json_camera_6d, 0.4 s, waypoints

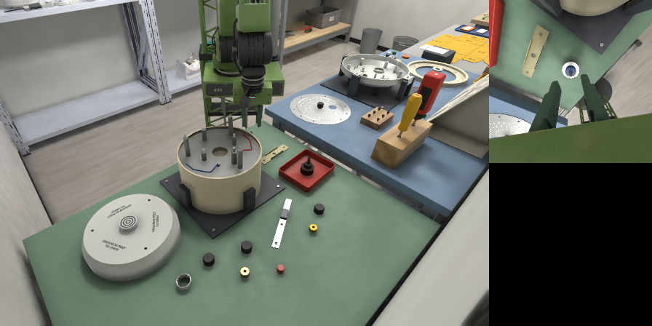R 22 -119 921, 0 75 66, -100 -1 1, 36. Base. Camera 585, 0 -75 -66
{"arm": {"position": [0.022, -0.119, 0.921], "rotation": [-0.010, 0.656, -0.755, -1.000, -0.010, 0.005], "gripper": 0.036}, "base": [0.000, 0.000, 0.000]}

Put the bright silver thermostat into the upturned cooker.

{"arm": {"position": [0.021, -0.078, 0.957], "rotation": [-0.012, 0.655, -0.756, -1.000, -0.012, 0.005], "gripper": 0.036}, "base": [0.000, 0.000, 0.000]}
